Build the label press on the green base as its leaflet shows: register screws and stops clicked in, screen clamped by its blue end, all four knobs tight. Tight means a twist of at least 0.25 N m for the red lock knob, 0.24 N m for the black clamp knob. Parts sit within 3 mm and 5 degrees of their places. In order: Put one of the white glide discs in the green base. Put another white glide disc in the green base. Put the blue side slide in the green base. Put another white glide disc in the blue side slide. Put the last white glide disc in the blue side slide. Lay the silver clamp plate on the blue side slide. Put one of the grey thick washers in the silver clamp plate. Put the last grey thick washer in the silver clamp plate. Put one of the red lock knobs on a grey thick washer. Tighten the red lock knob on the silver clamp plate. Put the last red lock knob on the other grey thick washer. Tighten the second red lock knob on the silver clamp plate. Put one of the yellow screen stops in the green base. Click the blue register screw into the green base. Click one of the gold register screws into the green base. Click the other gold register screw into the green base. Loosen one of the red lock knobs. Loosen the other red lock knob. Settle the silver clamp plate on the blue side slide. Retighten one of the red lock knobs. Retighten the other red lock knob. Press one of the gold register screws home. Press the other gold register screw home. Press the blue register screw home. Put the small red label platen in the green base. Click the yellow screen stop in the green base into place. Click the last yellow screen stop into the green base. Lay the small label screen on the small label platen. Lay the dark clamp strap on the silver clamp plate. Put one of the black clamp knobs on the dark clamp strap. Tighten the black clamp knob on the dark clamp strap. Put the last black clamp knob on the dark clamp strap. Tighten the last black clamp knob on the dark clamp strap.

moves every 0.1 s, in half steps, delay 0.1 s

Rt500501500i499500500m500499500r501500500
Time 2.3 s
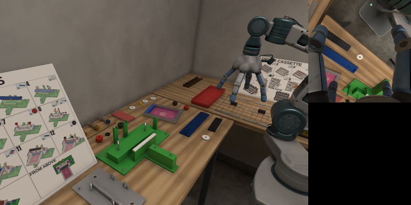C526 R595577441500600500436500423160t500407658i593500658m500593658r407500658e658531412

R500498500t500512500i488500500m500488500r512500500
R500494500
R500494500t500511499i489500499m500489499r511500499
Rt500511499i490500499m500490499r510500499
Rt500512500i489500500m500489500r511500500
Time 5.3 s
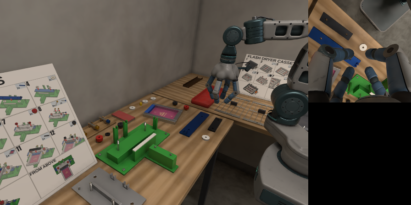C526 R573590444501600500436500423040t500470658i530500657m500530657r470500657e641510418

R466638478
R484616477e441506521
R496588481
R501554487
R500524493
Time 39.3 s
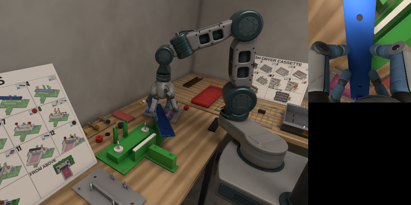C526 R510606436501600500422501562064t500459658i542500658m500542658r459500658e576511428

R437496457500576500500
R431498456500574500500
R423498450499564502500
R422496447501550503500
R434496455502528501500
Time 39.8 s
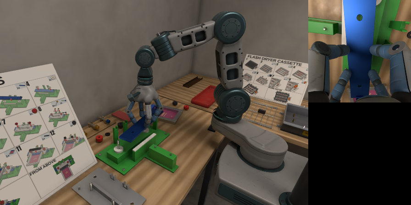C526 R491606424501600500476500597064t500459658i542500658m500542658r459500658e559512422

R451496469
R475498484
R493498496499498502500
hold
hold
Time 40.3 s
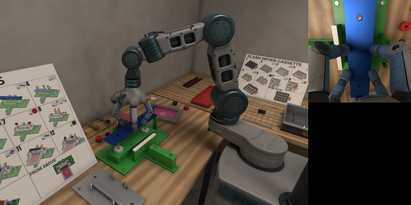C526 R483605418501600500484500599064t500459658i542500658m500542658r459500658e550514418

hold
hold
R500504500499500502500
R500512500
R500514500
R500510500
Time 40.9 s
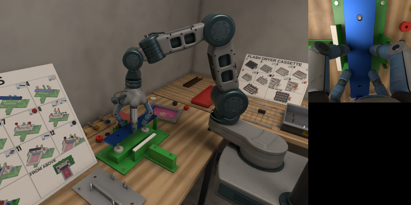C526 R483607418500600500484500599064t500459658i542500658m500542658r459500658e550514419

R500508500
hold
R502500501
hold
hold
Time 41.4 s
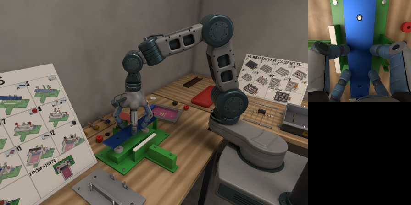C526 R483609418500600500484500599064t500459658i542500658m500542658r459500658e549515419

hold
R500500500
R500504500
R501506498
R501506498
R500506500
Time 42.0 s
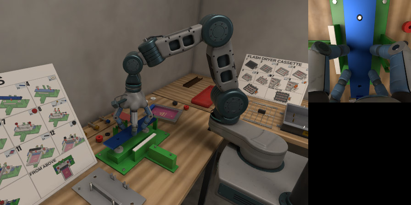C526 R483610418500600500484500599064t500459658i542500658m500542658r459500658e549515419

R500506500
R500504500
hold
hold
hold
R500510500
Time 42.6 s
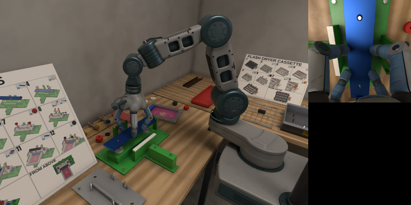C526 R483612418500600500484500599064t500459658i542500658m500542658r459500658e548515419

R500522500
R500526500
R502522501
R502518501
R500516500
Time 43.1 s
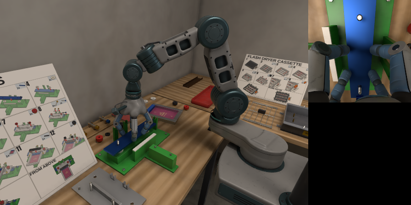C526 R483618418500600500484500599064t500459658i542500658m500542658r459500658e546516419

R500510500
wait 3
Ri468500487r532500487
Rt500516494i477500491m500475491r523500491
Rt500503498i494500497m500493497r506500497
Rt500493500i506500500m500506500r493500500
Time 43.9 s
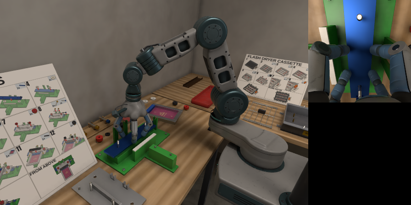C526 R483620418500600500484500599064t500459658i542500658m500542658r459500658e544517419

Rt500491500i508500500m500508500r491500500
Rt500491500i509500500m500509500r490500500
Rt500497500i505500500m500505500r495500500
Ri501500500m500501500r499500500
hold
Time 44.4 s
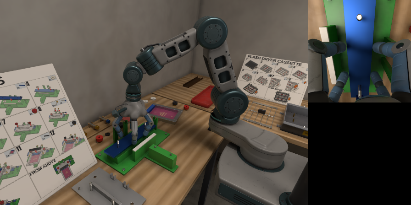C526 R483619418500600500484500599080t500450657i550500657m500550658r450500657e545517419

hold
R500498500
R500480500
R501460506
R504446531
R506446561t500506500i494500500m500494500r506500500
R509464589500500500500t500512500i488500500m500488500r512500500
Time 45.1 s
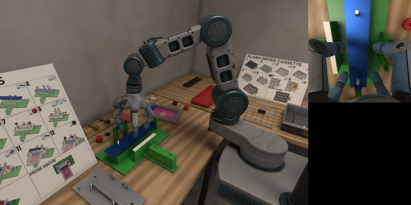C526 R483611422499600500484500599080t500451657i549500657m500549658r451500657e548515420

R510486606t500512500i488500500m500488500r512500500e514506545
R511502616502500501500t500511500i488500500m500488500r512500500
R511510619t500505499i493500498m500492498r507500498
R511514616502500501500t500504500i497500500m500496500r504500500
R512518615t500505499i492500498m500491498r508500498
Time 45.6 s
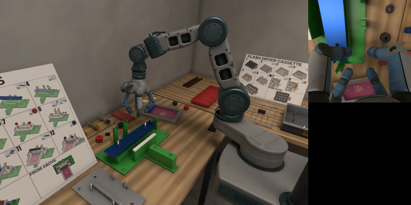C526 R485609452499600500483500599048t500466657i534500656m500533657r466500657e551517431

R512522617503500502500t500512496i482500494m500482493r518500494
R511522616t500502499i497500499m500496499r503500499
R512522615503500502500t500495502i506500503m500507503r494500503
R512522615t500493503i510500504m500511504r490500504
R512522615502500504500
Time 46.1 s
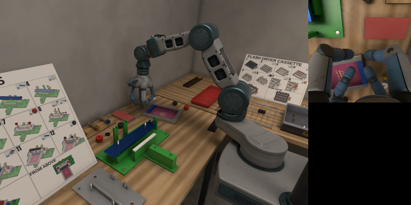C526 R488614483498600501483498599040t500469657i529500656m500528656r471500656e548523445

R509522615
R511522616503500502500
R510524614
R510522606
R507518595
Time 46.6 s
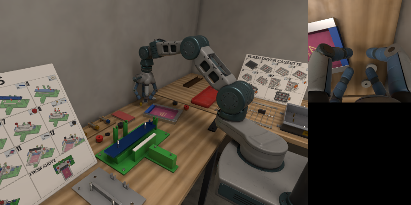C526 R491620514497600502483497599046t500468658i532500657m500532657r468500657e544537461

R506514575
R503512554
R500506529
R499502509502500501500
hold
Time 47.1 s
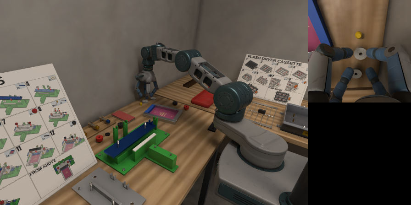C526 R492623529496600502483497598046t500468658i532500657m500532657r468500657e541554472

hold
R499514502
R500528500
R500532500
R500526500
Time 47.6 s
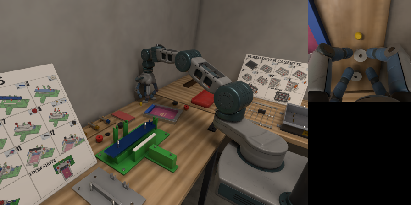C526 R492627529496600503483497599046t500468658i532500657m500532657r468500657e541554472

R500520500
R500516500
R500512500
hold
R500502500
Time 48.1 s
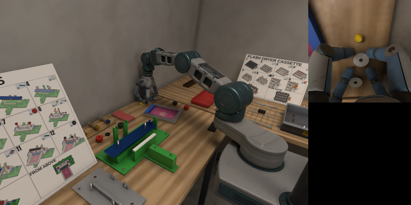C526 R492632529496600503483497599046t500468658i532500657m500532657r468500657e540555472

Rt500505500i495500500m500496500r505500500
hold
Rt500505500i495500500m500496500r505500500
Rt500505500i495500500m500496500r505500500
Rt500505500i495500500m500496500r505500500
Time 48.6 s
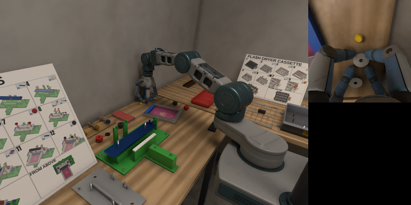C526 R492632529496600503483496599036t500473658i527500657m500528657r473500657e540555472

Rt500505500i495500500m500496500r505500500
Rt500505500i495500500m500496500r505500500
Rt500505500i495500500m500496500r505500500
Rt500505500i495500500m500496500r505500500
Rt500506500i495500500m500495500r505500500
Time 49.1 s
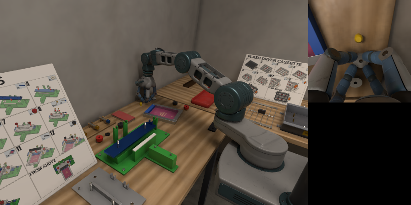C526 R492632529496600503483496599023t500481658i520500658m500523657r480500658e540555472

Rt500506500i495500500m500495500r506500500
Rt500506500i500500499m500501500r506500500
Rt500506499i500500499m500500499r506500499
Rt500503498i494500498m500494498r504500498
Rt500506496i488500496m500488496r510500495
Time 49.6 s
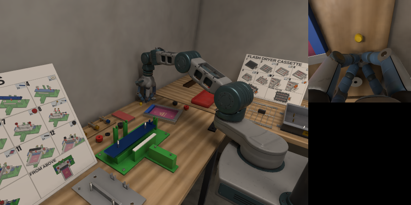C526 R492631529496600503483496598014t500488658i519500657m500521657r486500658e540555472

Rt500508495i484500493m500484493r514500492
Rt500508496i486500493m500487494r514500492
Rt500506497i491500495m500493496r510500494
Rt500503499i496500498m500499499r505500497
Rt500502501i499500502m500501503r497500501
Rt500502501m500501503
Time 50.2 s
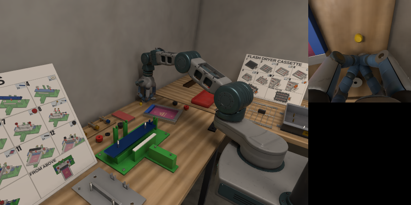C526 R492632529496600503483496599002t500490656i511500655m500511654r489500656e540555472

Rt500504501
Ri496500501m500497501
Ri495500500m500496500
Ri494500500m500495500
Rt500504498m500493499
